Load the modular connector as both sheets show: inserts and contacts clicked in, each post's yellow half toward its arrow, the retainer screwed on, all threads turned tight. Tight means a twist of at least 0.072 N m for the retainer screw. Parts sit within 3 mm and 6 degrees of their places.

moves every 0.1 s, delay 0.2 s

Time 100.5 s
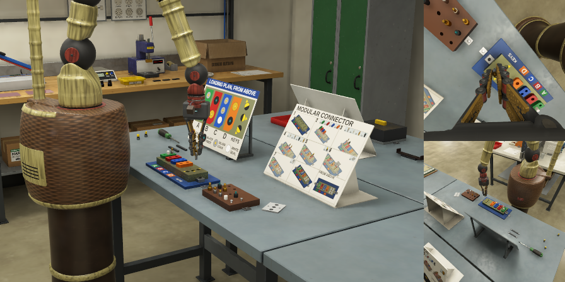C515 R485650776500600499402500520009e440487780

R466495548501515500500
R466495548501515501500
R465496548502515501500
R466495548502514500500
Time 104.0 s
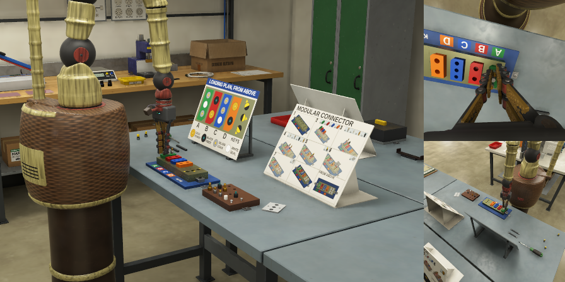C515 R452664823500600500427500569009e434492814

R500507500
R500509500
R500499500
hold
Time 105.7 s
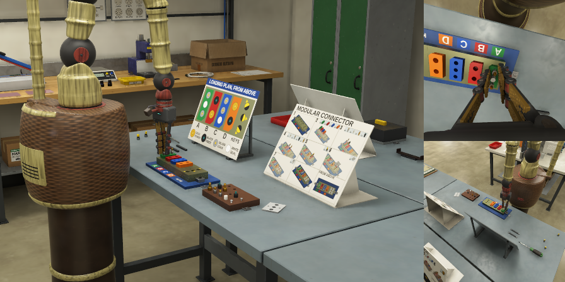C515 R452665823500600500427500568017e434493814

hold
R498499499
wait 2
R499498499
hold
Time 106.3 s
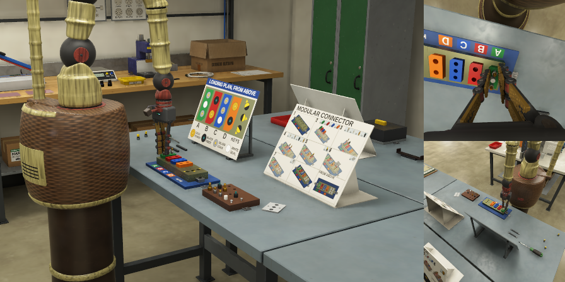C515 R452665823500600500427500569017e434493814

R499498499
R499493499
R499486499500500499507
R500477498
R502471495500500500500
R512473481
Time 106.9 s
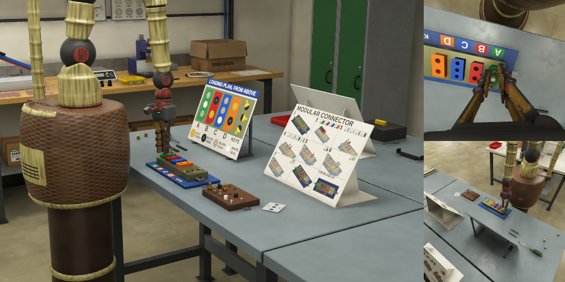C515 R452662823500600500427500569017e432490813

R522481466
R529492455
R533500451
R534505450
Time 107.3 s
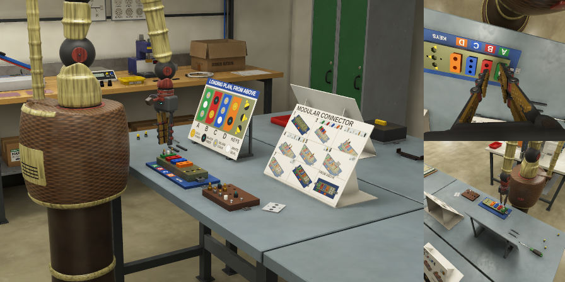C515 R456652816500600501427500569024e428483805

R533506450
R532505450
R532505450
R532505450
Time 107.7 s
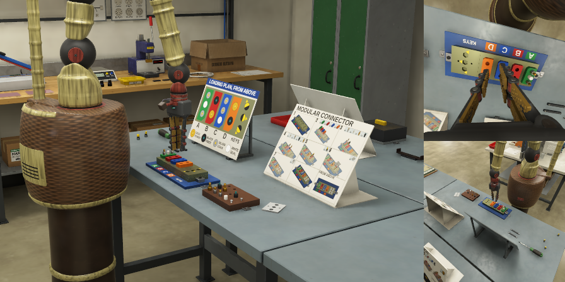C515 R471654796499600501427499569024e436486792

R532505450
R532505450
R532505451
R532505451
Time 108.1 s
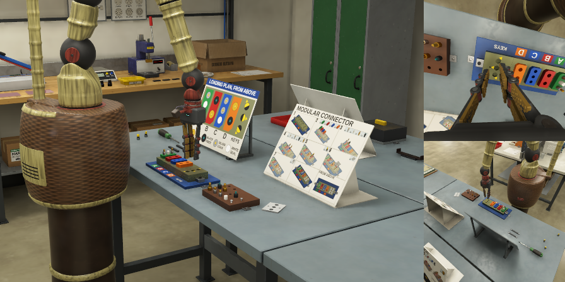C515 R484656776499600501427499569024e443491780

R532505451
R532504450
R532505450
R532504450
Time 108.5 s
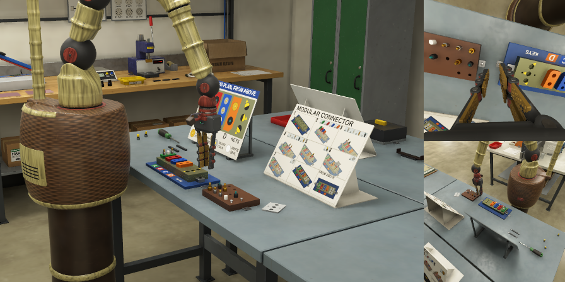C515 R498659756500600501427499569024e449497768

R531505452
R530504455
R526504460
R519502471
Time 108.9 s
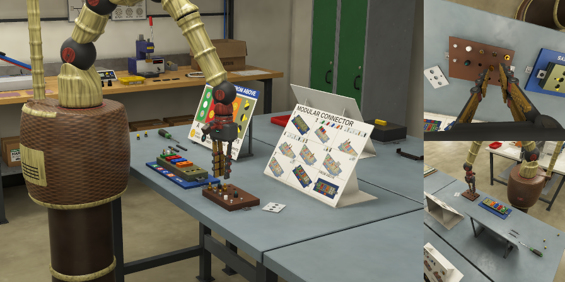C515 R512661735499600501427499569024e455506757

R511501482
R504499492
hold
R499498500
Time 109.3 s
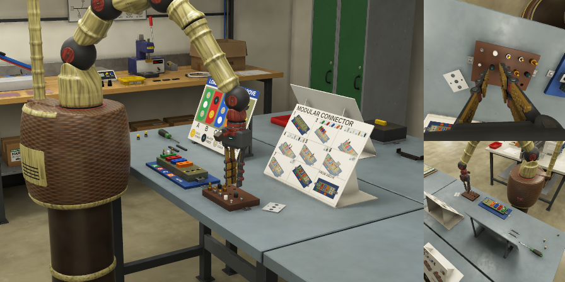C515 R521663723499600501427499569024e459513750

hold
hold
hold
R499503500
